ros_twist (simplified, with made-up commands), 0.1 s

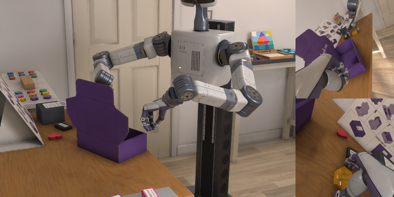R 561 -273 835, 0 0 -100, 96 -28 0, 75, tips 15 2 124, 21 92 125, 4 92 125, -12 92 122, -28 94 107. L 627 202 952, 3 -17 -98, -16 97 -17, 0, tips 15 -45 122, 23 -53 126, 4 -50 125, -13 -51 122, -27 -53 110. Base. Camera 1713 1162 1493, -71 -64 -28, -67 74 0

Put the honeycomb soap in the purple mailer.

right_twist: {linear: {x: 0.000, y: 0.000, z: 0.000}, angular: {x: 0.00, y: 0.00, z: 0.00}}
right_gripper: {position: 0.066}
right_thumb: {thumb_x: 0.000, thumb_y: 0.057, thumb_z: 0.000}
right_index: {index_x: 0.000, index_y: -0.068, index_z: 0.000}
right_middle: {middle_x: 0.000, middle_y: -0.058, middle_z: 0.000}
right_ring: {ring_x: 0.000, ring_y: -0.058, ring_z: 0.000}
right_little: {little_x: -0.001, little_y: -0.055, little_z: 0.023}
left_twist: {linear: {x: 0.000, y: 0.000, z: 0.000}, angular: {x: 0.00, y: 0.00, z: 0.00}}
left_gripper: {position: 0.000}
left_thumb: {thumb_x: 0.000, thumb_y: 0.000, thumb_z: 0.000}
left_index: {index_x: 0.000, index_y: 0.000, index_z: 0.000}
left_middle: {middle_x: 0.000, middle_y: 0.000, middle_z: 0.000}
left_ring: {ring_x: 0.000, ring_y: 0.000, ring_z: 0.000}
left_little: {little_x: 0.000, little_y: 0.000, little_z: 0.000}
cmd_vel: {linear: {x: 0.000, y: 0.000}, angular: {z: 0.00}}
